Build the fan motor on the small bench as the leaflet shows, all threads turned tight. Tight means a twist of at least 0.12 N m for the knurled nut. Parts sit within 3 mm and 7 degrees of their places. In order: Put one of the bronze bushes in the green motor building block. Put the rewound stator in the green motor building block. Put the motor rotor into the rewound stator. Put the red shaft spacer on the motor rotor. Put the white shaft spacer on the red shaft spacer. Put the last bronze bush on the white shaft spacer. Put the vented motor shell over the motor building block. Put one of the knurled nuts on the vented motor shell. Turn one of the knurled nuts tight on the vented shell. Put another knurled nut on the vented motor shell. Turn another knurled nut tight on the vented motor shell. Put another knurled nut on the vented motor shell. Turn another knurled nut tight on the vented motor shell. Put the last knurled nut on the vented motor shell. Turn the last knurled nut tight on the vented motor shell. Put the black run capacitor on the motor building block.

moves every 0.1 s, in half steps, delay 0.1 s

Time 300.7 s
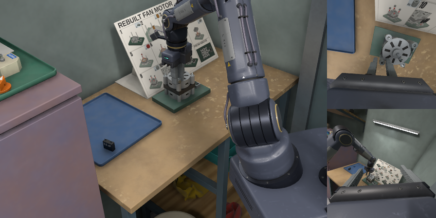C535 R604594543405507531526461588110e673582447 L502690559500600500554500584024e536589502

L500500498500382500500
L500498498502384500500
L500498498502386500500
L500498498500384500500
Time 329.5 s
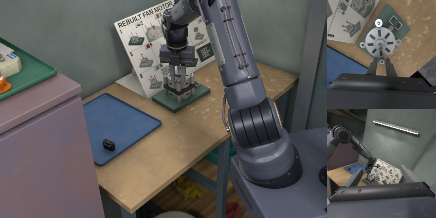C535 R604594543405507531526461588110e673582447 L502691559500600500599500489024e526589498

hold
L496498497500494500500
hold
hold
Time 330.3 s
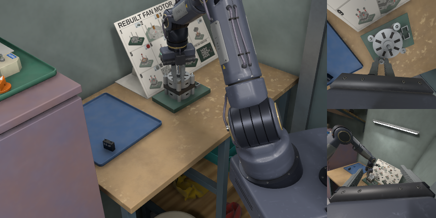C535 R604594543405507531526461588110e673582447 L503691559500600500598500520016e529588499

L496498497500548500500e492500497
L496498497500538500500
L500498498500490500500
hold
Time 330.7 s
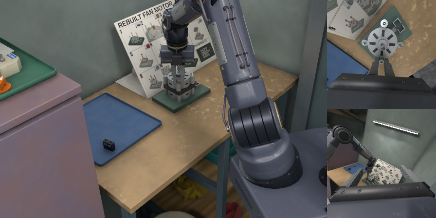C535 R604594543405507531526461588110e673582447 L503691559500600500600500491016e527589498

hold
hold
hold
L498498498500508500500
L498498498500516500500
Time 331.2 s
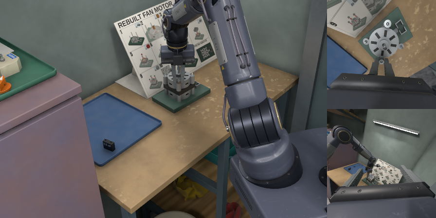C535 R604594543405507531526461588110e673582447 L503691559500600500600500501016e528588499

L500498498500514500500
hold
hold
L500498498500508500500
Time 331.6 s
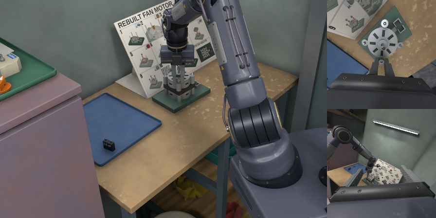C535 R604594543405507531526461588110e673582447 L503691559500600500600499494016e527589498

L500498498500512500500
L500498498502510500500
hold
hold
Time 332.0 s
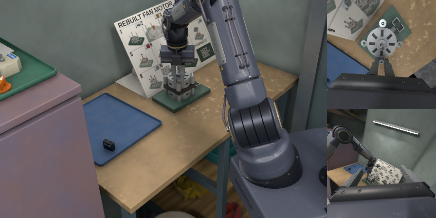C535 R604594543405507531526461588110e673582447 L503691559500600500599500489016e527588498

L500498498500520500500
L500498498500540500500
L500498498500550500500
L500498498500548500500
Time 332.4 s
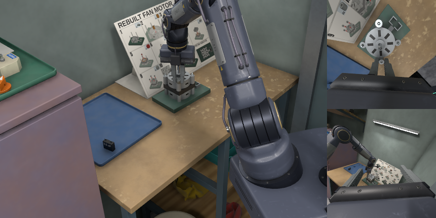C535 R604594543405507531526461588110e673582447 L503691559500600500597500476016e526588497

L500498498500548500500
L500498498500548500500
L500498498500548500500
L500500498500548500500
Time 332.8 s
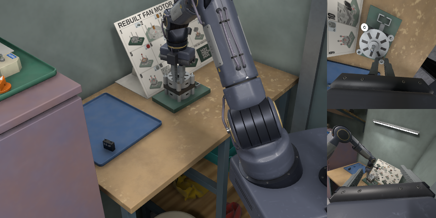C535 R604594543405507531526461588110e673582447 L503690559500600500584500445016e523589496

L500500498500548500500
L500500498500548500500
L500500498500548500500
L500498498500548500500
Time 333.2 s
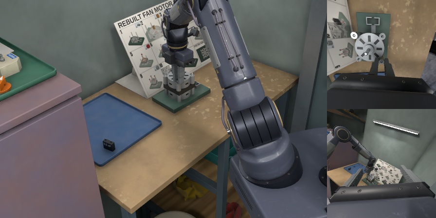C535 R604594543405507531526461588110e673582447 L503690559500600500561500421016e520589495

L500498498500548498500
L500498498500548498500
L500498498502548500500
L500498498502546500500
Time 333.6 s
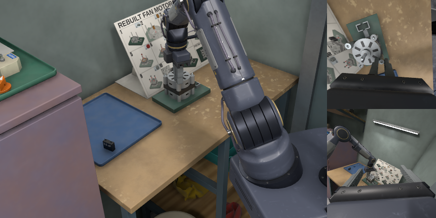C535 R604594543405507531526461588110e673582447 L503691559501600499531499405016e517590494

L500498498500536500500
L500498498500524500500
L500498498500518500500
L500498498500516500500
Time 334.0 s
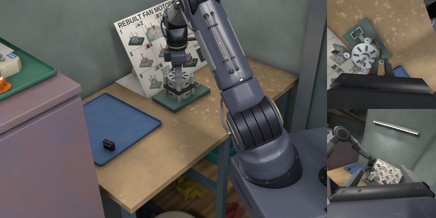C535 R604594543405507531526461588110e673582447 L503690559500600500506500400016e515590494

L500498498500516500500
L500500498500518500500
L500500498500528500500
L500500498500540500500
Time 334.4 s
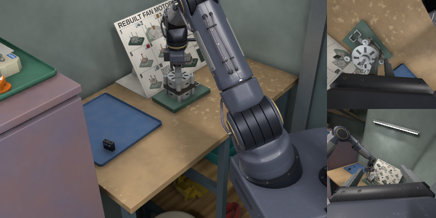C535 R604594543405507531526461588110e673582447 L503690559500600500495500400016e514590493

L500500498500546500500
L500498498500546500500
L501498496500536500500
L501498496502524500500
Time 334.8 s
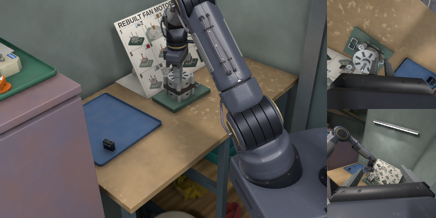C535 R604594543405507531526461588110e673582447 L503691559500600500466500406016e512591493

L501498496500518500500
L501498496500516500500
L501498496500516500500
L501498496500514500500
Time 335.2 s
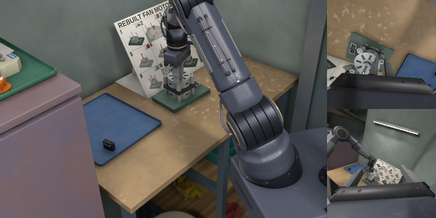C535 R604594543405507531526461588110e673582447 L503690559500600500452500412016e511591492

L500500498500510500500
hold
hold
hold
